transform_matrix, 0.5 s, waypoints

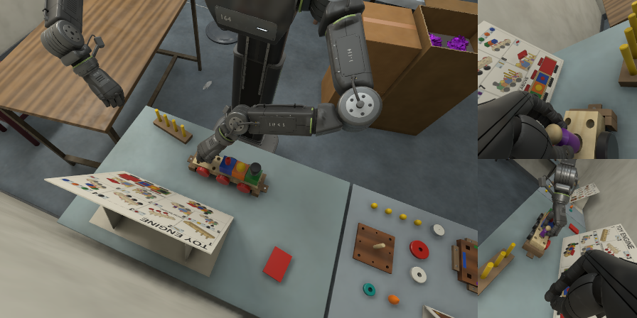R 452 -270 207, 0 0 -100, 26 97 0, 0, tips 8 39 102, 18 40 105, 6 37 57, -8 34 51, -18 33 46. L 452 19 84, 0 0 -100, -70 71 0, 17, tips 13 -24 105, 20 -54 105, 5 -54 105, -9 -36 47, -18 -35 42. Base. Camera 780 215 801, -44 -12 -89, -38 92 6
right matrix: -0.965 0.261 -0.001 0.452 0.261 0.965 0.003 -0.270 0.002 0.003 -1.000 0.207; gripper: 0.000; thumb: 0.008 0.039 0.102; index: 0.018 0.040 0.105; middle: 0.006 0.037 0.057; ring: -0.008 0.034 0.051; little: -0.018 0.033 0.046
left matrix: -0.710 -0.704 -0.003 0.452 -0.704 0.710 0.003 0.019 0.000 0.004 -1.000 0.084; gripper: 0.017; thumb: 0.013 -0.024 0.105; index: 0.020 -0.054 0.105; middle: 0.005 -0.054 0.105; ring: -0.009 -0.036 0.047; little: -0.018 -0.035 0.042
base: 0.000 0.000 0.000

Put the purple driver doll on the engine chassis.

right matrix: -0.965 0.261 -0.001 0.452 0.261 0.965 0.003 -0.269 0.002 0.003 -1.000 0.207; thumb: 0.010 0.039 0.101; index: 0.018 0.039 0.105; little: -0.018 0.034 0.046
left matrix: -0.710 -0.704 0.014 0.452 -0.704 0.709 -0.044 0.017 0.021 -0.041 -0.999 0.078; gripper: 0.002; thumb: 0.015 -0.036 0.101; index: 0.019 -0.048 0.104; middle: 0.005 -0.049 0.103; ring: -0.009 -0.036 0.046; little: -0.018 -0.035 0.043
